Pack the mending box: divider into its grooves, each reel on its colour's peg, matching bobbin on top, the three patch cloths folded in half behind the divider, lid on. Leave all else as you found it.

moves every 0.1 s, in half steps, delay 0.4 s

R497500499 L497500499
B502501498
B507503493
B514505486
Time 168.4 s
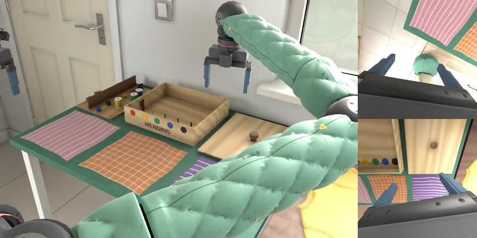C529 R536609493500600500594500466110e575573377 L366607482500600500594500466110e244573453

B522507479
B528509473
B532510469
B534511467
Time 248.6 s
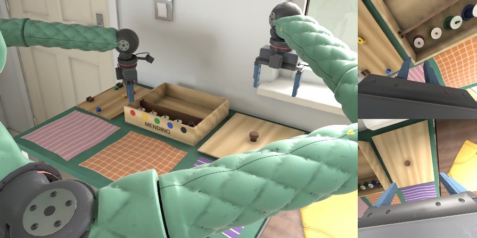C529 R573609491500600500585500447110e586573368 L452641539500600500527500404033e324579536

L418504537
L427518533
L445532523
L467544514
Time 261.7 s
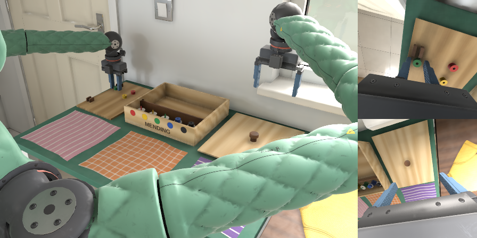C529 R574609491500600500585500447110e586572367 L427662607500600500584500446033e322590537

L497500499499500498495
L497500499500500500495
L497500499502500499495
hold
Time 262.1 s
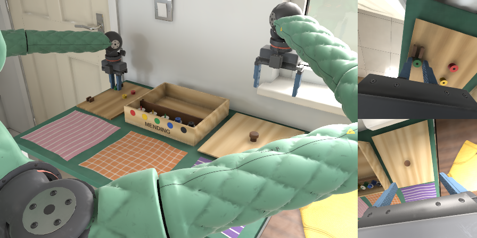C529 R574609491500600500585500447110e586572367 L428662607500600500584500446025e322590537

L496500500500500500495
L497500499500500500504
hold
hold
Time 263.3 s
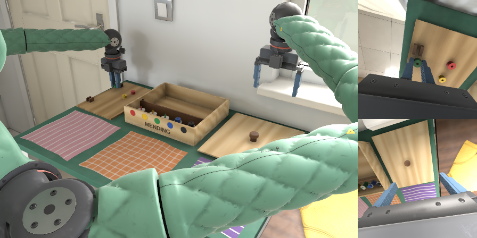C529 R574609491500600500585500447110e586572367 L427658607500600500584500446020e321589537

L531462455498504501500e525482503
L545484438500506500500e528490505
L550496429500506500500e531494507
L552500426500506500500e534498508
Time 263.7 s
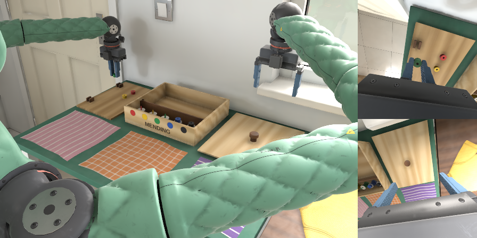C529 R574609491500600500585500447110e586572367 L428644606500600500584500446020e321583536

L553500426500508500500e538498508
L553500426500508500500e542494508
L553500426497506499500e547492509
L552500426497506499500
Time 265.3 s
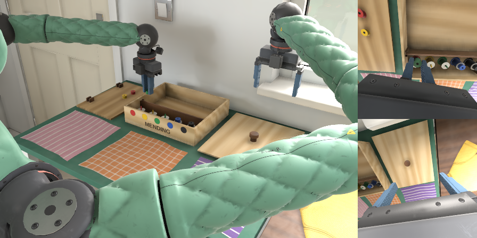C529 R574609491500600500585500447110e586572367 L471639548499600500573500431020e344576539

L528518458
L512530478499502498500
L501530493
L497520499e526508500
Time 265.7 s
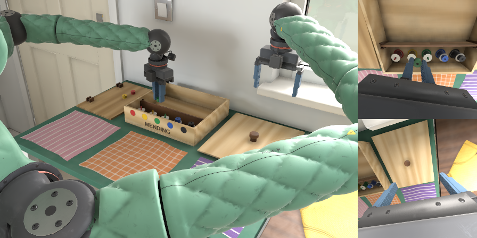C529 R574609491500600500585500447110e586572367 L483640532499600500569500428020e355575539

L497510499
hold
L498502501
hold
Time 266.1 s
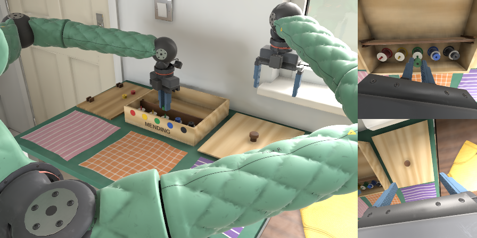C529 R574609491500600500585500447110e586572368 L487645526500600500568500427020e360578539

hold
hold
L497504499
L495510498
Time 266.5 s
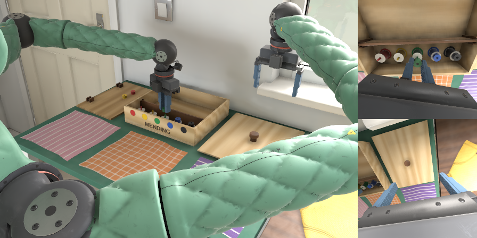C529 R574609491500600500585500447110e586572368 L487646526500600500568500426020e360577539

L495514498
L497514499
L497514499
L497514499
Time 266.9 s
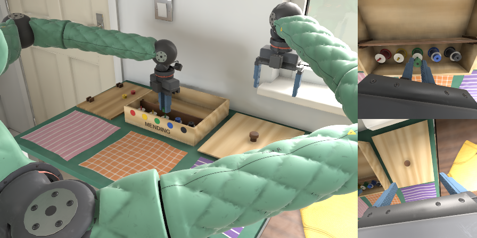C529 R574609491500600500585500447110e586572368 L487646526500600500568500427020e360578539

L497514499
L497514499
hold
L498504501
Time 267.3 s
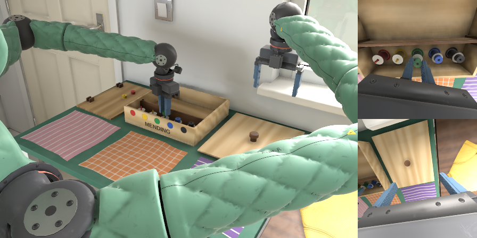C529 R574609491500600500585500447110e586572368 L487650526500600500568500426020e360579539

hold
hold
L497498499500500500510
hold
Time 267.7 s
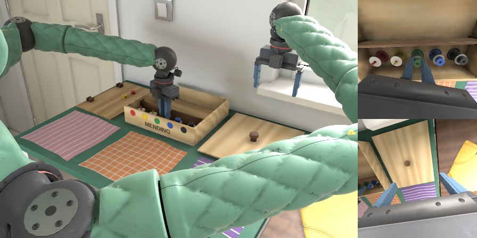C529 R574609491500600500585500447110e586572368 L487652526500600500568500427020e360581540

hold
hold
hold
hold
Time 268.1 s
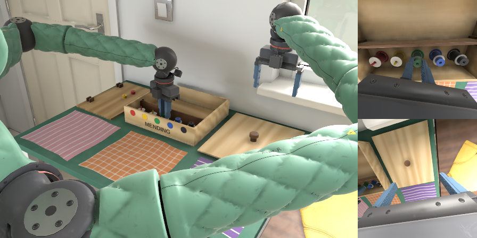C529 R574609491500600500585500447110e586572368 L487652526500600500568500427020e360581540

L497492499
L497482499
L496464502
L493452505e516476496
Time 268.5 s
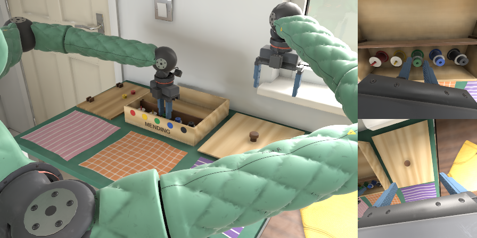C529 R574609491500600500585500447110e586572368 L487652526500600500568500427030e361581540

L482452525500502500500
L469464550500504500500
L458480570500504500500
L456492575500504500500
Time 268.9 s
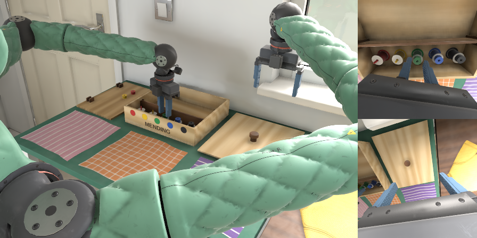C529 R574609491500600500585500447110e586572368 L487649526500600500568500426030e360579539

L452498577500506500500e477510501
L452500577500506500503e480502500
L453500578502506499500
L454500578502506499500
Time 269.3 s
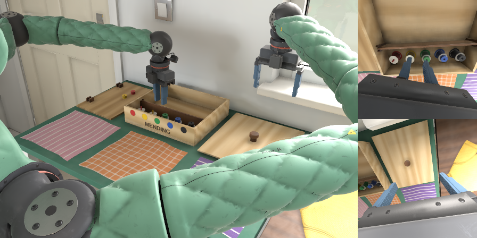C529 R574609491500600500585500447110e586572368 L482641536500600500566500425030e354576539

L453500578500506500500
L453500578500506500500
L453500578500506500500e494508500
L454500578502506499500e500500500
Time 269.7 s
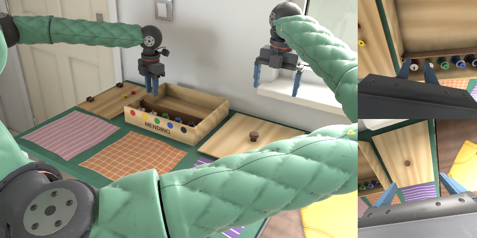C529 R574609491500600500585500447110e586572368 L473641552500600500563500422033e345578539

L454500578502506499500
L452502577
L452502577500504500500
L455504573500506500500e510508502
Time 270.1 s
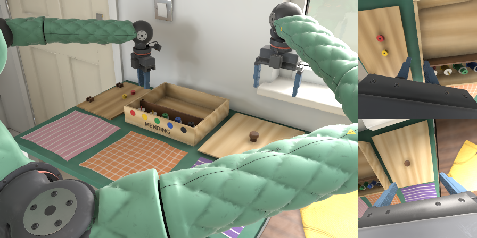C529 R574609491500600500585500447110e586572367 L463641569500600499559499420033e339580539

L461518562e512512504
L472534547503504501500e517516504
L483546527e519522505
L493546509e519522505
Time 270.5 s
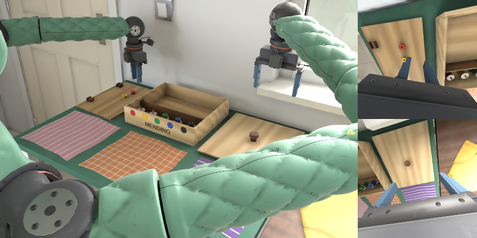C529 R574609491500600500585500447110e586573367 L454641585500600499557499418033e335582538

L496544500e519520505
L496546500e519518503
L497544499
L497542499
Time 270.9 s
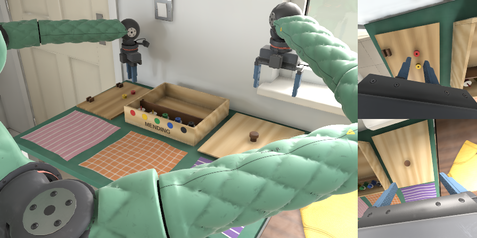C529 R574609491500600500585500447110e586573367 L448647596500600500554500416033e334584539

L497536499
L498524501
L497510499
hold
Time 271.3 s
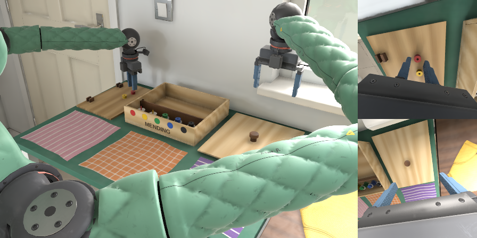C529 R574609491500600500585500447110e586573367 L448657596500600500554500416033e334588539

L497500499
hold
hold
hold
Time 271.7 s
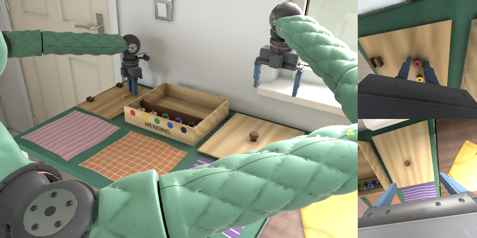C529 R574609491500600500585500447110e586573367 L448662596500600500554500416033e335591539

L497500499499500498495
hold
L497500499500500500495
L497500499500500500495
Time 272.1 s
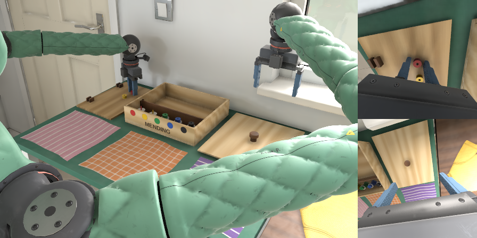C529 R574609491500600500585500447110e586573367 L448662596500600500554500416033e335591539

hold
L497500499500500500495
L497500499500500500495
hold
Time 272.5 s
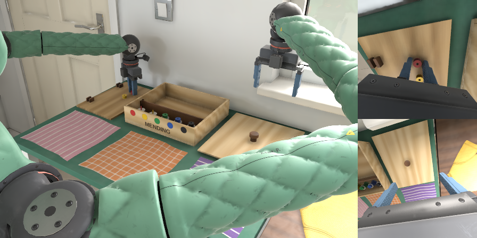C529 R574609491500600500585500447110e586573367 L448662596500600500554500416028e334591539

L498500501500500500495
hold
L497500499500500500495
hold
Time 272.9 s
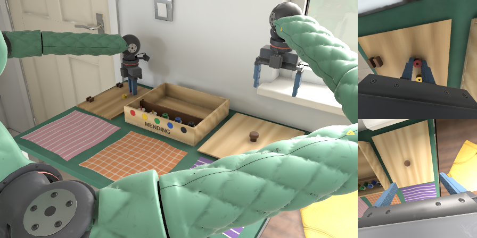C529 R574609491500600500585500447110e586573367 L448662596500600500554500416021e334591539

L497500499500500500504
hold
hold
L497492499
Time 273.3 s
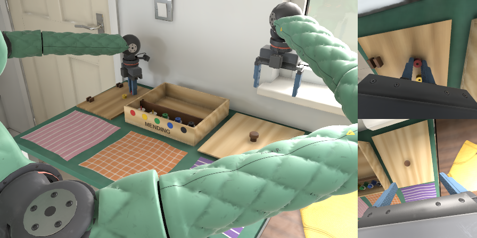C529 R574609491500600500585500447110e586573367 L448662596500600500554500416020e335591539

L497482499
L497466499
L498452501e518480501
L498440501e517470499
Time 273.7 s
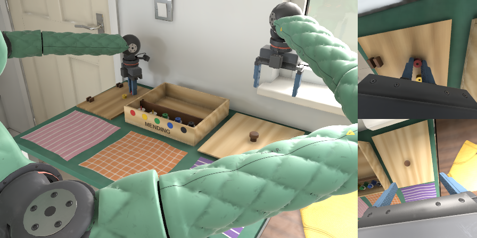C529 R574609491500600500585500447110e586573367 L448662596500600500554500416020e335591539

L497434499
L499436492500502500500
L505436481500504500500
L509458455500508500500
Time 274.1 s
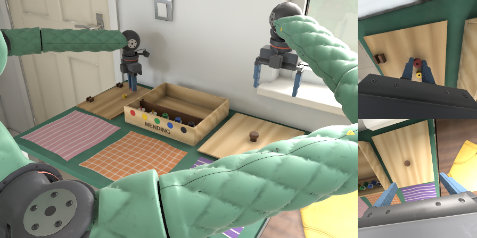C529 R574609491500600500585500447110e586573367 L448656596500600500554500416020e334588539

L517480432500512500500e511486500
L521492420500514500500e511490500
L523496415500516500500e516494502
L522502413498516501500e516500502
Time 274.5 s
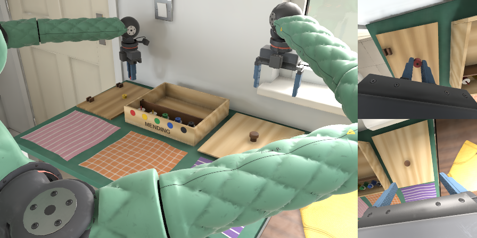C529 R574609491500600500585500447110e586573367 L449642594500600500553500415020e333583538

L522500413497516499500e519500503
L523500415497516499500e523498503
L522500417500516500500e523496503
L521500415500516500500e530498505
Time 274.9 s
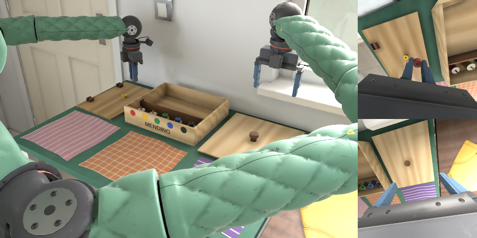C529 R574609491500600500585500447110e586573367 L453639579500600501544501410020e331580538

L521500415499516498500e532494504
L521502422497514499500e535498505
L518506429500512500500e537504506
L510520457500508500500e533508506
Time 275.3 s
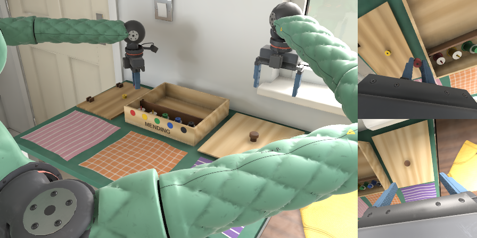C529 R574609491500600500585500447110e586573367 L458640561500600500534500406020e332579538

L502530480
L499530492
L498522496
L498512501
